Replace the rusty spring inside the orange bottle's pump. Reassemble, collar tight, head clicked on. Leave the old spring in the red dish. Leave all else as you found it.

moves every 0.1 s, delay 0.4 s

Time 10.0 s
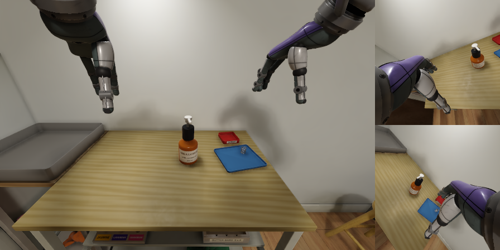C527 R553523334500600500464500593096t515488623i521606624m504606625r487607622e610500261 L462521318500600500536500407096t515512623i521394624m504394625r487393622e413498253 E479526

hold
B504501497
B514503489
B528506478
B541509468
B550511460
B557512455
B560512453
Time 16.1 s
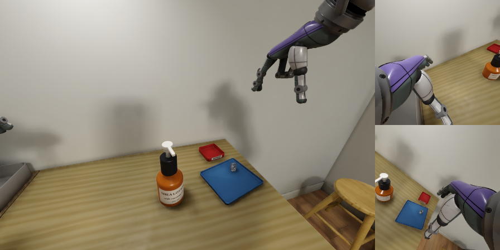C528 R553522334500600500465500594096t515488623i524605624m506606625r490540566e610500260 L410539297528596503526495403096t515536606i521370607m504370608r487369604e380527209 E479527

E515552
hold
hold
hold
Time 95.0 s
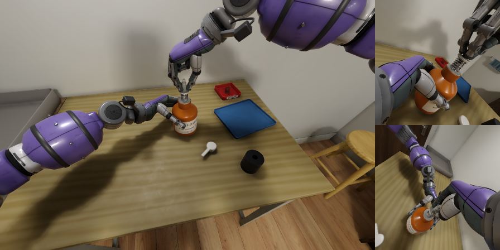C549 R498559337496600501400496508007t515535625i524556626m506557626r490543556e587521301 L497588339590540486485501401078t516506625i521413626m505412626r488413622e406563261 E485548

R500490500t500484500i500519499m500519499r500499505
R500478500t500482500i500519500m500517500r500499505
R501472499t500482500i500518500m500515501r500499504
R505473497t500486500i500513501m500512501r500499504
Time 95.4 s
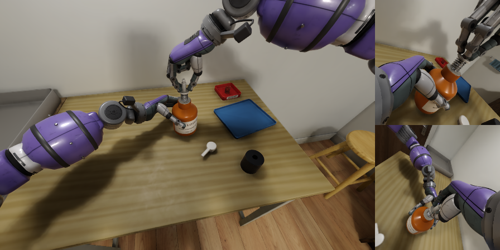C549 R498559337496600501400496508024t515527624i524565625m506567625r490542559e587522301 L497588339590540486485501401078t516506625i521413626m505412626r488413622e406563261 E485548

R513481490500497499500i500507500m500507500
R521491484500493499500e516496489
R530500477500490499500
R536506472500487499500
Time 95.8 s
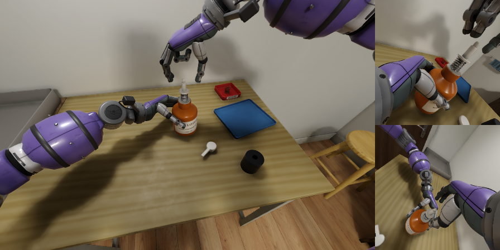C549 R499549336496600501400496508067t515506625i524588626m506588626r490541565e587518300 L497588339590540486485501401078t516506625i521413626m505412626r488413622e406563261 E485548

R537513471499486500500
R536521472499486499500
R534527473499487499500
R533530474499487499500
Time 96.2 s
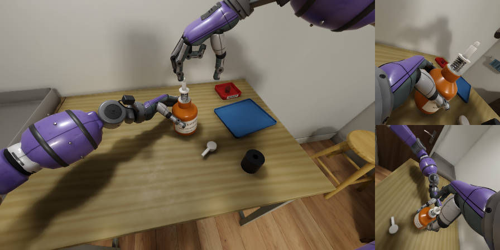C549 R511547326497600501400498494073t515503625i524590625m506591625r490541566e596518294 L497587338590540486485501401078t516506625i522413626m505412626r488413622e406563261 E485548

R532531475500487499500
R532531475500487499500
R532531475499487499500
R532531476499487499500
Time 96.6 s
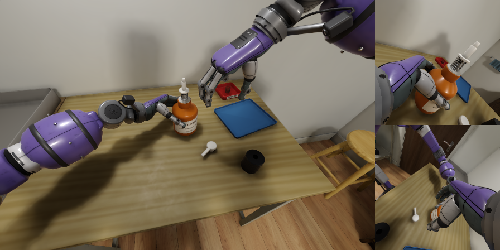C549 R526558314498600500403498474073t515503625i524590625m506591625r490541566e608525283 L497587338590540486485501401078t516506625i522413626m505412626r488413622e406563261 E485548

R528532478500487499500
R522531482500488499500
R513526489500491499500
R506519496500494499500
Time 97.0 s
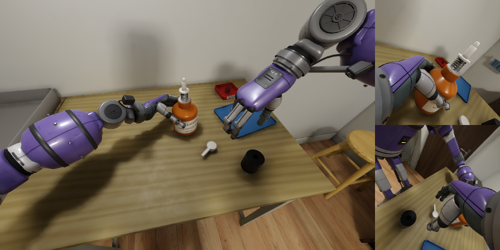C549 R540571303499600500410499456073t515503625i524590625m506591625r490541566e616529271 L497587338590540486485501401078t516506625i522413626m505412626r488413622e406563261 E485548

R502511500500497499500
R500505501
hold
hold
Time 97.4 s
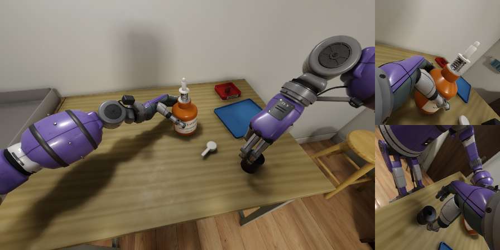C549 R546582298500600500418500443073t515503625i524590625m506591625r490541566e619531267 L497587338590540486485501401078t516506625i522413626m505412626r488413622e406563261 E485548

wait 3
R501507500t500504500i500495500m500495500
R501513500
R501517500t500504500i500495500m500495500
R500517500499500501500t500504500i500495500m500495500
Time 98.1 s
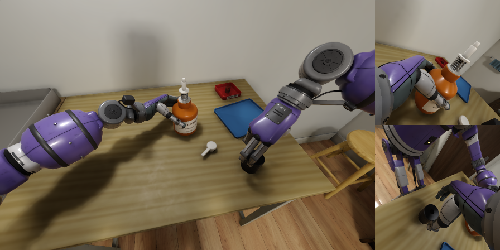C549 R546583298500600500418501443073t515503625i524590625m506591625r490541566e618531267 L497587338590540486485501401078t516506625i522413626m505412626r488413622e406563261 E485548

R500515500t500504500i500495500m500495500
R500512500t500504500i500495500m500495500
R500507500t500504500i500495500m500495500
Rt500504500i500495500m500495500
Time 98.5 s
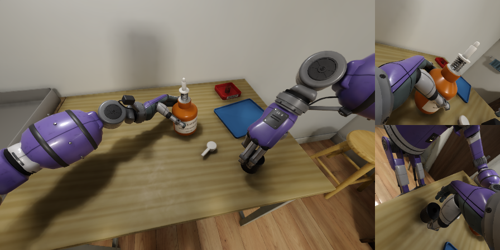C549 R546589298500600500418500443064t515506625i524585625m506585625r490541566e618532267 L497587338590540486485501401078t516506625i522413626m505412626r488413622e406563261 E485548

Rt500504500i500495500m500495500
Rt500504500i500495500m500495500
Rt500504500i500495500m500495500
Rt500499500i500495500m500500499
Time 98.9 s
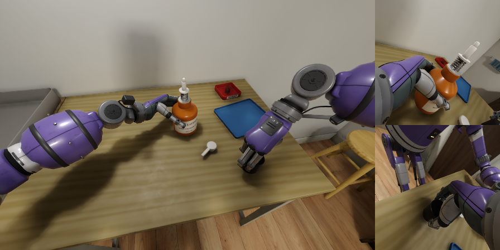C549 R546593298500600499418499443052t515511625i524578625m506579625r490541566e618533268 L497587338590540486485501401078t516506625i522413626m505412626r488413622e406563261 E485548

Rt500506499i499498499m500498499
Rt501514498i499496499m500495498r500500497
Rt501520497i499494498m500492498
Ri499492498r500500497
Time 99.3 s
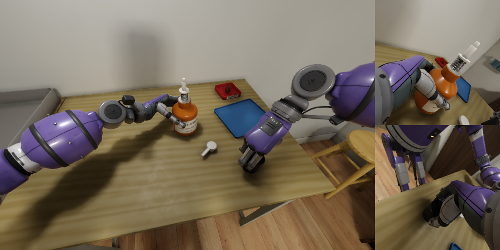C549 R546593298500600499418499443045t515513625i524573626m506574626r490541566e618533267 L497587338590540486485501401078t516506625i522413626m505412626r488413622e406563261 E485548

Ri499490498m500490498r500500497
hold
R500499500t501518497i499491499r500500497
R499489501500498500500
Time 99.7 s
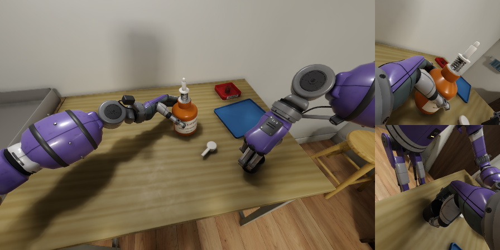C549 R546593298500600500418499443043t515516624i524574625m506574625r490541563e618533267 L497587338590540486485501401078t516506625i522413626m505412626r488413622e406563261 E485548

R496478504500497500500r500501497
R487469510500495500500e491493518
R479462517500494500500e484490529
R474460521500493499500r500501498
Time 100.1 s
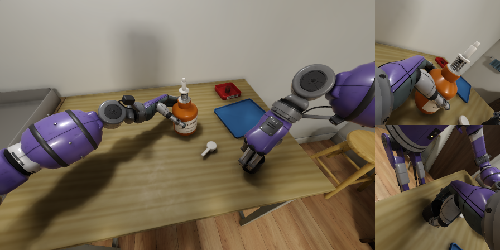C549 R546593298500600499418499442043t515515624i524573625m507574625r490541560e618533268 L497587338590540486485501401078t516506625i522413626m505412626r488413622e406563261 E485548

R472459523500493499500
R471460523500493500500
R471460523500493501500
R471460523500493500500e466483531
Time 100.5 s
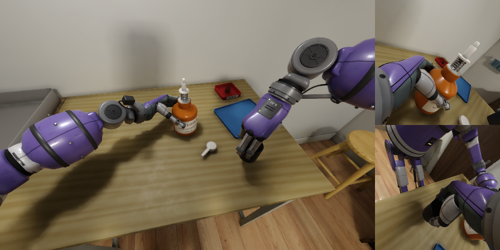C549 R540578303500600500423500436043t515515624i524573625m507574625r490542558e612529278 L497587338590540486485501401078t516506625i522413626m505412626r488413622e406563261 E485548

R471460524500493500500e462480528
R470460524500493500500e459480526
R470463524500493500500e456480523
R466469527501493500500
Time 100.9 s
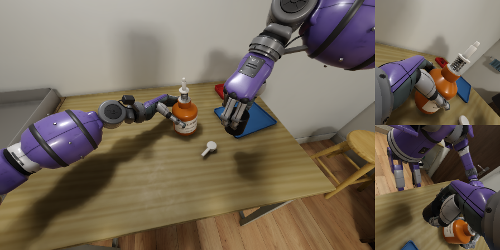C549 R528560313500600500430499428043t515515624i524573625m507574625r490542556e598523293 L497587338590540486485501401078t516506625i522413626m505412626r488413622e406563261 E485548

R463478529501493500500
R462488529501494500500
R467500526501495500500
R478512517500495500500
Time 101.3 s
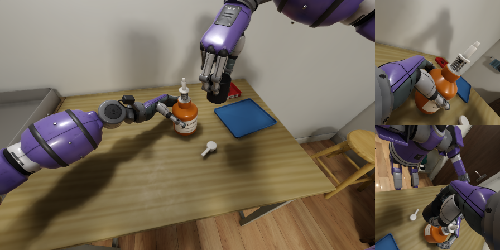C549 R514543324500600499439499421043t515515624i524573625m507574625r490542556e578515304 L497587338590540486485501401078t516506625i522413626m505412626r488413622e406563261 E485548

R488519510500496500500
R495521505501497500500t502518497r500501500e496506501
R499518502501498500500
R501512501
